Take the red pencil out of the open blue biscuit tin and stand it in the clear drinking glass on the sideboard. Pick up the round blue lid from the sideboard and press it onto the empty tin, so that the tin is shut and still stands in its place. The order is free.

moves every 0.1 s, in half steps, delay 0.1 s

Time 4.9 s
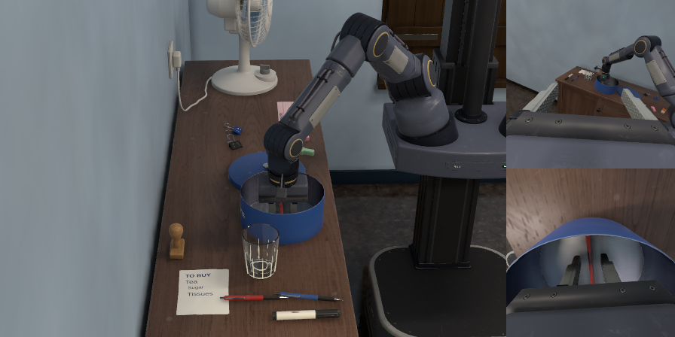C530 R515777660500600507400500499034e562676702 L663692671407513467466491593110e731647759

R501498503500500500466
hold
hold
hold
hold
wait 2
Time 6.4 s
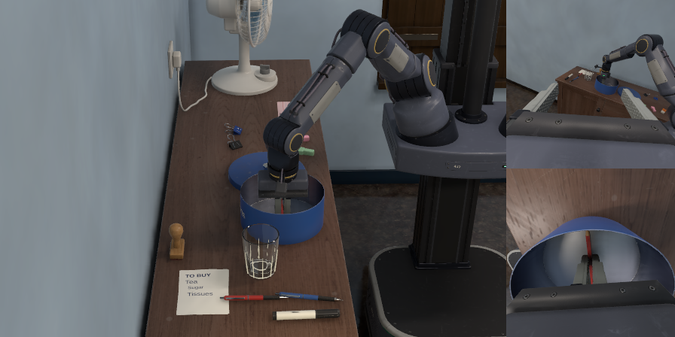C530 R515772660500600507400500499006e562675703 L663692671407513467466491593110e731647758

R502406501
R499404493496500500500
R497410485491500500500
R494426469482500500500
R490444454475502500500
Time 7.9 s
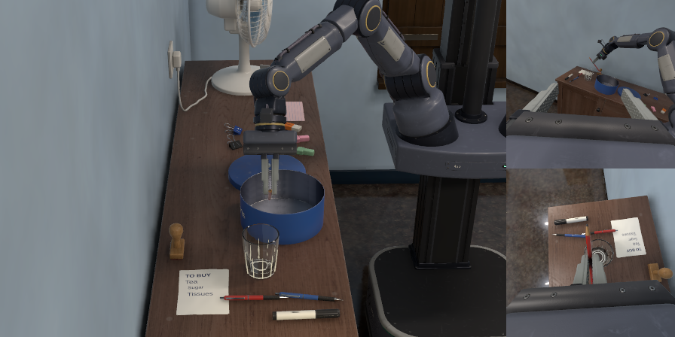C530 R506732623499581441400500502006e559667715 L663692671407513467466491593110e731647758

R486466433459502501500
R486468436461500502500
R486470445463500501500
R489472453468500501500
R493478467477502501500
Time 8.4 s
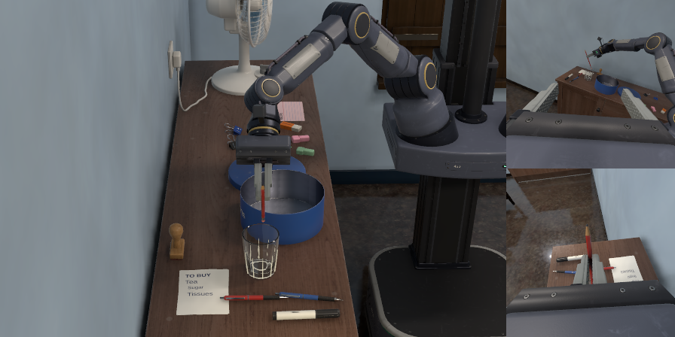C530 R502724607498556417400500502006e553672715 L663692671407513467466491593110e731647758

R497484480487502500500
hold
R500498500497500501500
hold
hold
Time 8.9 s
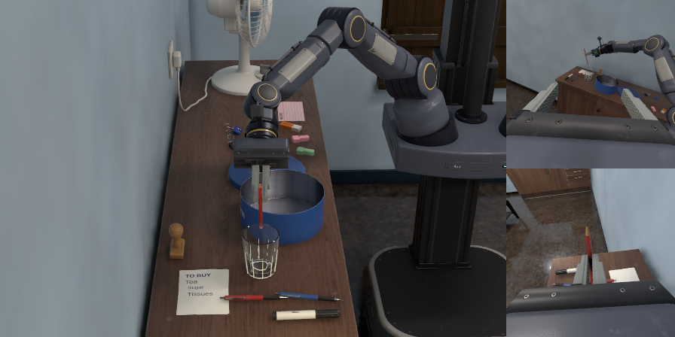C530 R501722603497549413400500503006e550675714 L663692671407513467466491593110e731647758

R503506504
R502516505
R502536508
R503552511
R501568514
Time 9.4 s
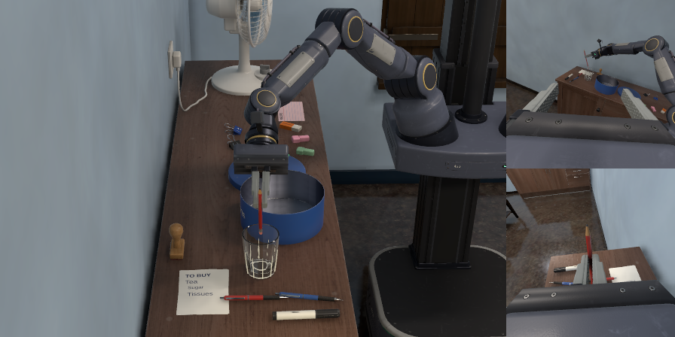C530 R501728604497549413400500503006e549676715 L663692671407513467466491593110e731647758

R500572516
R500572516
R502562517
R502546517
R502528513
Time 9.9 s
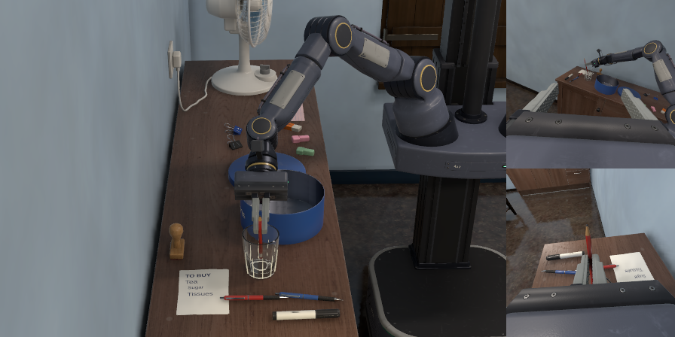C530 R501745607497549413400500503006e543681716 L663692671407513467466491593110e731647758

R502516508
R502508505500500500524
R502502505
hold
hold
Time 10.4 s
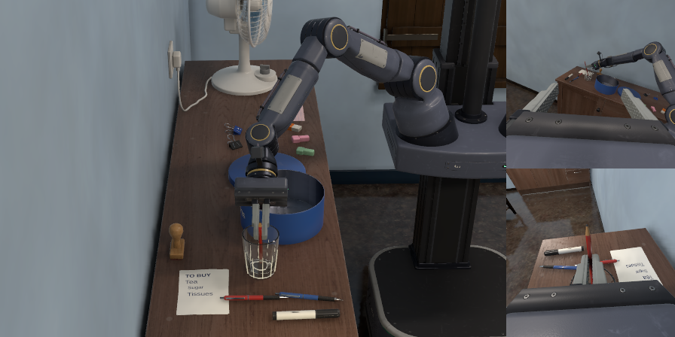C530 R501749609497549413400500503017e541683718 L663692671407513467466491593110e731647758

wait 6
R501496503
hold
hold
hold
R502492510
R503488520
